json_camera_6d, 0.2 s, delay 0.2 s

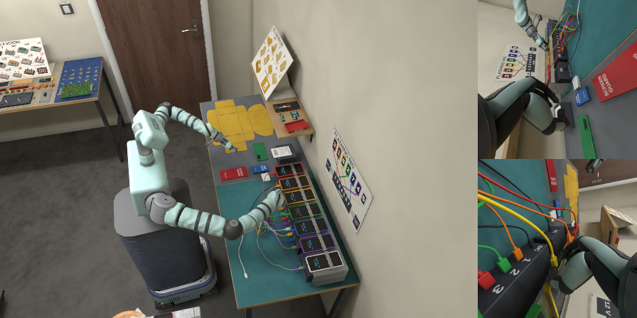R 243 213 1822, 60 44 67, -23 -70 67, 3, tips 15 28 90, 15 48 91, 6 38 52. L -25 -55 2050, 55 33 77, -64 -43 64, 7, tips 15 -25 90, 15 -54 91, 6 -37 62. Base. Camera 1635, -3 -67 -75
{"right": {"position": [0.243, 0.213, 1.822], "rotation": [-0.770, 0.555, 0.317, -0.231, -0.704, 0.672], "gripper": 0.003, "thumb": [0.015, 0.028, 0.090], "index": [0.015, 0.048, 0.091], "middle": [0.006, 0.038, 0.052]}, "left": {"position": [-0.025, -0.055, 2.050], "rotation": [-0.538, 0.842, 0.028, -0.636, -0.428, 0.643], "gripper": 0.007, "thumb": [0.015, -0.025, 0.090], "index": [0.015, -0.054, 0.091], "middle": [0.006, -0.037, 0.062]}, "base": [0.000, 0.000, 0.000]}

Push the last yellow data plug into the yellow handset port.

{"right": {"position": [0.243, 0.215, 1.822], "rotation": [-0.771, 0.554, 0.315, -0.230, -0.703, 0.672], "gripper": 0.005, "thumb": [0.016, 0.025, 0.090], "index": [0.015, 0.049, 0.091], "middle": [0.006, 0.037, 0.053]}, "left": {"position": [-0.024, -0.054, 2.050], "rotation": [-0.539, 0.842, 0.028, -0.636, -0.428, 0.642], "gripper": 0.008, "thumb": [0.016, -0.025, 0.090], "index": [0.015, -0.054, 0.091], "middle": [0.006, -0.037, 0.062]}, "base": [0.000, 0.000, 0.000]}
